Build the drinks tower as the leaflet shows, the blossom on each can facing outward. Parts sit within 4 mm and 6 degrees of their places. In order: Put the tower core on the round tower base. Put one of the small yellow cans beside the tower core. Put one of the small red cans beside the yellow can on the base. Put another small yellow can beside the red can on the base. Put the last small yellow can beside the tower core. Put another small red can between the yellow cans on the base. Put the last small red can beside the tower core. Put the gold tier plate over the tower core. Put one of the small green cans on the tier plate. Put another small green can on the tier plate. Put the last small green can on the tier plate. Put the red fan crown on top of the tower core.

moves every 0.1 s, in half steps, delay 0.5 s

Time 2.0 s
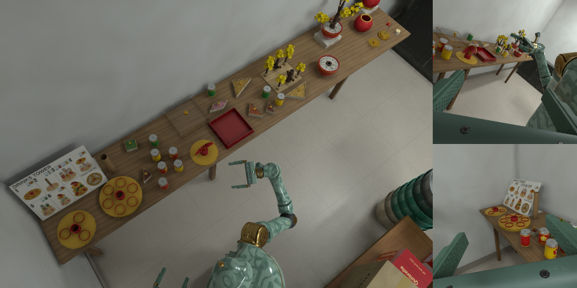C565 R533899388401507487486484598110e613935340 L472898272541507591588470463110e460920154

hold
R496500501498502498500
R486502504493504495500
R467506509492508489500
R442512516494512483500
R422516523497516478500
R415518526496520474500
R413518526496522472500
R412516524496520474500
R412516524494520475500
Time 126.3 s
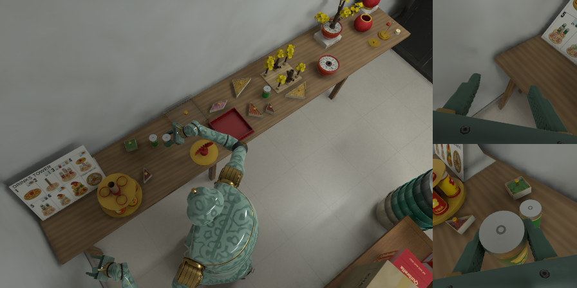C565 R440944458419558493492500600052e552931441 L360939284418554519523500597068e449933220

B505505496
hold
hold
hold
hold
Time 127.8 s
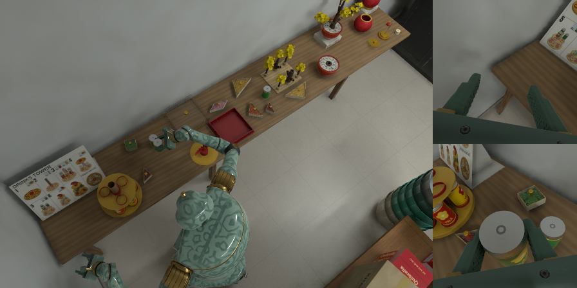C565 R427941447419558492490500599052e541931436 L349939286419554522526500596068e434933218

R430488415498484500500
R428492415498484500500
R426494417500484502500e412504466
R429494421500484502500e416502461
R434494428500486500500
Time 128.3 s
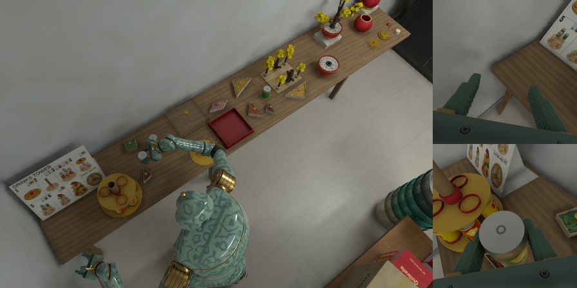C565 R410938427421558481476500597052e520934436 L349939286419554522526500596068e433933218

R446496443500490500500
R460498459498492502500
R481498478
R495498493
R502498500500500500500
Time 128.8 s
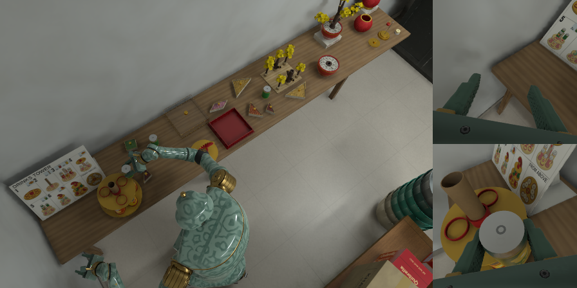C565 R390936405424558469462500592052e497934428 L349939286419554522526500596068e434933218

R502498500
R500498500500500500505
R496498499500498500500
R494498499
R496506499500498500500
R500514498
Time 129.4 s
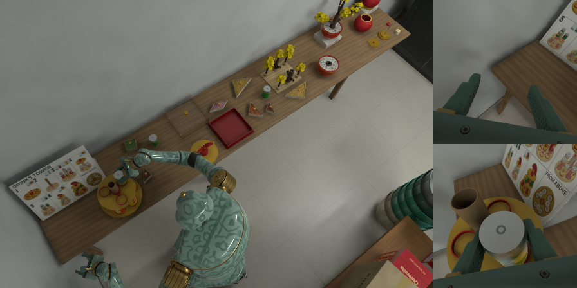C565 R381936396426557464456500590052e487933424 L349939286419554522526500596068e434933218

R502516500
R500514500
R500514500
R502512500
hold
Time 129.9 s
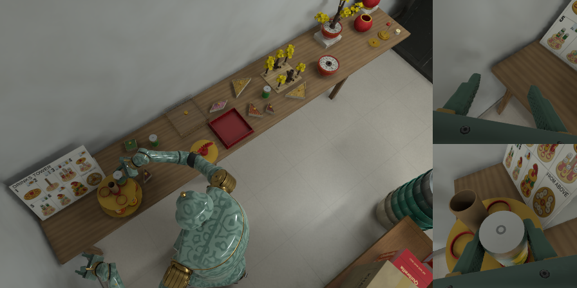C565 R380936395427557463455500589052e486933423 L349939286419554522526500596068e434933218

hold
hold
R500500500500500500518
hold
hold
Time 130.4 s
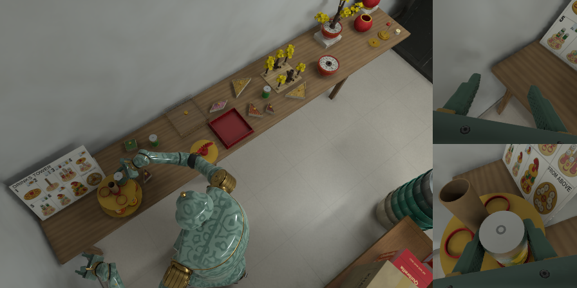C565 R379941395427557463455500589052e487934422 L349939286419554522526500596068e434933218

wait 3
R508476503
R515454508
R527454517501502496500
R536470529505504491500
R550488552508508483500e527478537
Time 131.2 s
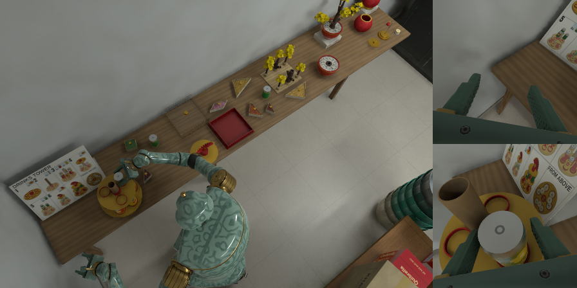C565 R379941395427557463455500589070e487935422 L349939286419554522527500596068e434933218

R562504572511514476500
R569512587512516470500
R572518595512516468500
R572520595511516466500
R572522595511516466500
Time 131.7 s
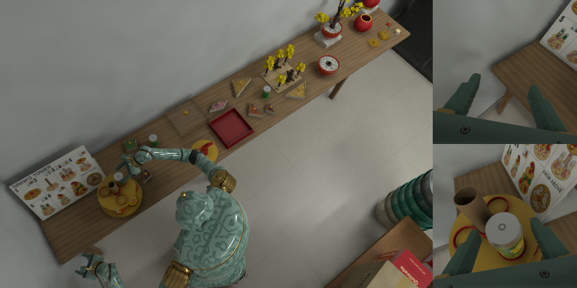C565 R385933399428560465456500590070e490930428 L349939286419554522527500596068e434933218

R570524595509516466500e532462530
R570524595508518467500e528464524
R566528596508518467500e521464521
R564530598507516465500e514464516
R560534599505516465500
